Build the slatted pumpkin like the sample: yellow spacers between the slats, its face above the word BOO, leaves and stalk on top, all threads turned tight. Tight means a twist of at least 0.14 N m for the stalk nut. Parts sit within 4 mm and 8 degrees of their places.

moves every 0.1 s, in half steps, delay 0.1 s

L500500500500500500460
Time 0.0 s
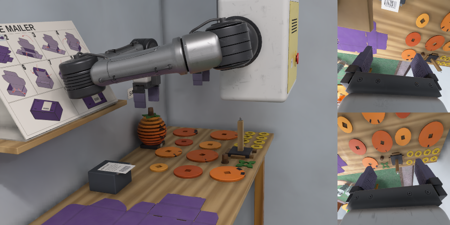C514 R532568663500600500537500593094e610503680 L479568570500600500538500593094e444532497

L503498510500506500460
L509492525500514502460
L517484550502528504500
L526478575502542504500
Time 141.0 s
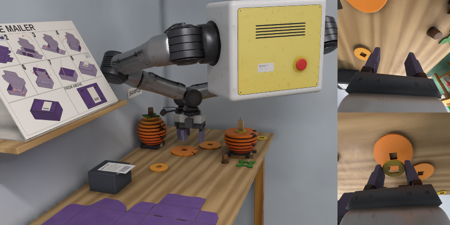C514 R510629661500600500531500595051e588563645 L519621625500600500593500462061e449540601

R500568498
R500546500500500500510
R500524502500500500509
hold
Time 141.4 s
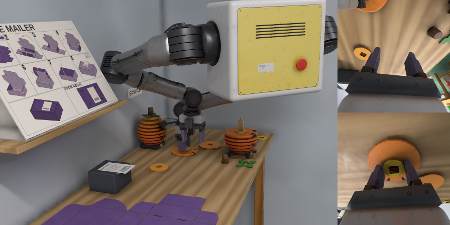C514 R511642661500600500531500595051e585568640 L519621624500600499593500462061e449540601

hold
hold
hold
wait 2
R504484501500494500500
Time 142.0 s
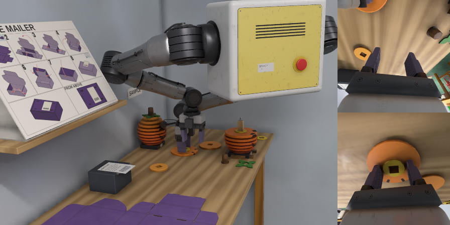C514 R511642661500600500531500595060e584568639 L519621624500600500593500462061e449540601

R511472505500484500510
R528474514500460500500e536480532
R547486522500438500500 L500500502502500500503
R560492528500424500500 L496506515502508500500
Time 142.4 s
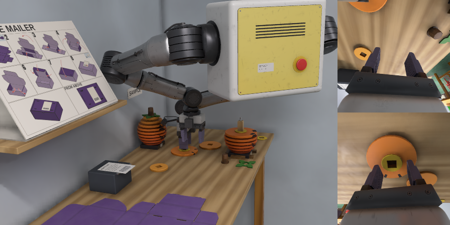C514 R513638662500600500518500598060e588566643 L519621624500600500593500462061e449540601

R560496528500420500500 L488514532500518500500
R548496524500432500500 L475524558500532500500e514492514
R532496516500452500500 L461532576500546500500e514488516
R515498508500476500500 L444540584500554500500e512492513
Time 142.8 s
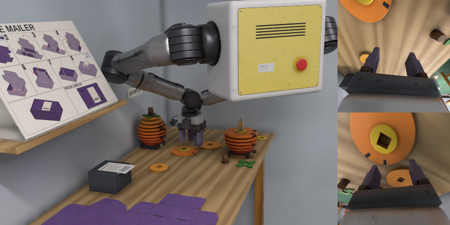C514 R525637667500600500466500594070e599563649 L517624631500600500587500451064e450539603

L432544579500558500500
L424542566500558500500
L424536554502552500500
L440526538502538500500
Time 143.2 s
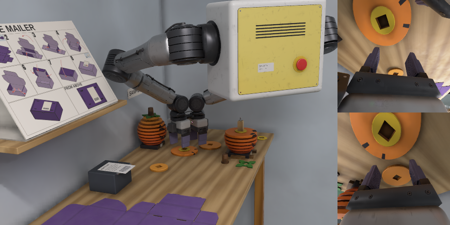C514 R526637668499600500456500590070e601563650 L504633647500600499561499421064e452539604

L459518524500526502500
R502500500 L481510511500514502500
hold
L500500500
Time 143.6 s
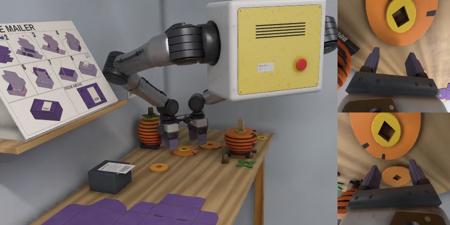C514 R526637668500600500456500590070e601563650 L494637653500600500544500410064e452541603

hold
hold
R498518500500500500506 L500516500
R498534498 L502534500
R499542496 L502542500
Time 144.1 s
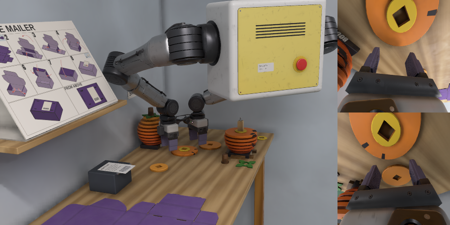C514 R526638669499600500456499590070e601563649 L494638653500600500544500410064e452542603

R500536498 L502538500e515518504
R492522499 L507522505
R487508496 L513508506
R489500495
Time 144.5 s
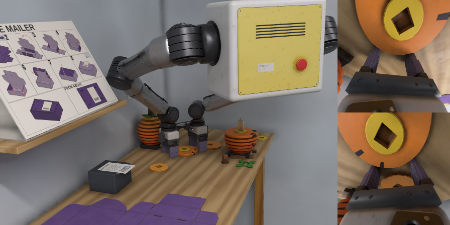C514 R526645668500600500456500590076e598567646 L495645653500600500544500410064e455546605

hold
hold
R491480495 L510480503
R495458495 L512458502
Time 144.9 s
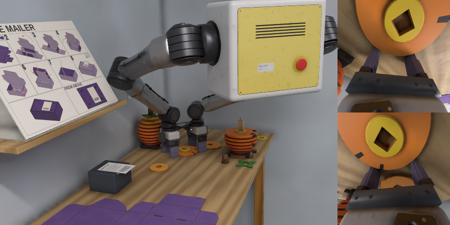C514 R526645668500600500456500590076e597567646 L495645653499600500544500410064e456546605

R509432493e536466532 L526432501
R529418488e558458539 L546418496
R548414484 L565414489
R560418478 L577418486
